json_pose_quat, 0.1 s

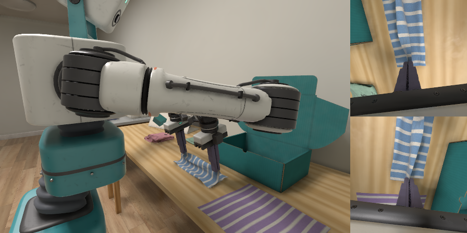R 484 -92 66, 23 0 -97, 97 3 23, 2. L 479 123 67, 23 0 -97, -97 -3 -23, 2. Base. Camera 3 -558 405, 52 83 -20, 85 -53 0
{"right": {"position": [0.484, -0.092, 0.066], "rotation": [0.084, 0.693, 0.711, 0.082], "gripper": 0.002}, "left": {"position": [0.479, 0.123, 0.067], "rotation": [0.083, -0.712, 0.692, -0.083], "gripper": 0.002}, "base": [0.000, 0.000, 0.000]}

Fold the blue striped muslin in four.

{"right": {"position": [0.490, -0.092, 0.056], "rotation": [0.105, 0.691, 0.708, 0.103], "gripper": 0.000}, "left": {"position": [0.484, 0.124, 0.056], "rotation": [0.105, -0.709, 0.689, -0.103], "gripper": 0.000}}
